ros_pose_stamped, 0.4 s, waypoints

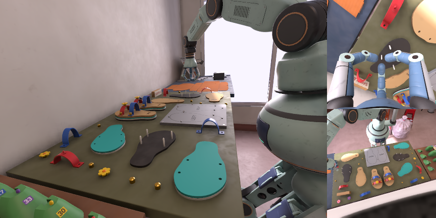R 402 -521 90, 0 0 -100, -18 98 0, 18, tips 0 -17 132, 15 9 133, -15 9 133. Base. Camera 163 599 254, 36 -89 -29, -93 -35 -8
pose: {position: {x: 0.4016, y: -0.5213, z: 0.0896}, orientation: {x: 0.090, y: -0.996, z: 0.000, w: 0.001}}
gripper: {position: 0.0181}
thumb: {thumb_x: 0.0000, thumb_y: -0.0171, thumb_z: 0.1324}
index: {index_x: 0.0147, index_y: 0.0086, index_z: 0.1328}
middle: {middle_x: -0.0146, middle_y: 0.0087, middle_z: 0.1327}
base: {forward: 0.0000, left: 0.0000, turn_left: 0.000}

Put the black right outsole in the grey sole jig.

pose: {position: {x: 0.4005, y: -0.5221, z: 0.0897}, orientation: {x: 0.090, y: -0.996, z: -0.001, w: 0.000}}
gripper: {position: 0.0185}
thumb: {thumb_x: 0.0000, thumb_y: -0.0172, thumb_z: 0.1325}
index: {index_x: 0.0150, index_y: 0.0088, index_z: 0.1320}
middle: {middle_x: -0.0152, middle_y: 0.0081, middle_z: 0.1321}
base: {forward: 0.0206, left: 0.0239, turn_left: 0.032}
